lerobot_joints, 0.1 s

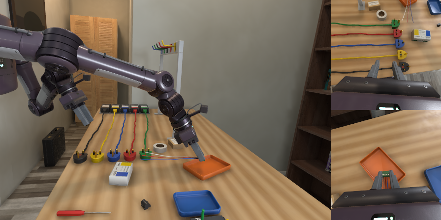R joints 86 11 -119 30 -46 0 -45, 786 -250 58, 52 -15 -84, -28 -96 0, 19. L joints 13 14 -52 128 -1 -100 39, 401 -23 126, 49 -14 -86, -28 -96 0, 36. Torso joints 708. Camera 487 -835 364, 26 94 -23, 96 -26 5
{"right_j1.pos": 86.1, "right_j2.pos": 11.2, "right_j3.pos": -118.6, "right_j4.pos": 30.3, "right_j5.pos": -46.0, "right_j6.pos": 0.4, "right_j7.pos": -44.8, "right_grip.pos": 17, "left_j1.pos": 12.8, "left_j2.pos": 13.9, "left_j3.pos": -51.5, "left_j4.pos": 128.3, "left_j5.pos": -1.0, "left_j6.pos": -100.2, "left_j7.pos": 39.5, "left_grip.pos": 33, "t1.pos": 707.7}

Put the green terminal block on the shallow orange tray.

{"right_j1.pos": 85.5, "right_j2.pos": 11.0, "right_j3.pos": -118.7, "right_j4.pos": 29.8, "right_j5.pos": -45.6, "right_j6.pos": 0.5, "right_j7.pos": -44.9, "right_grip.pos": 0, "left_j1.pos": 12.9, "left_j2.pos": 13.9, "left_j3.pos": -51.5, "left_j4.pos": 128.3, "left_j5.pos": -1.0, "left_j6.pos": -100.2, "left_j7.pos": 39.5, "left_grip.pos": 33, "t1.pos": 707.6}
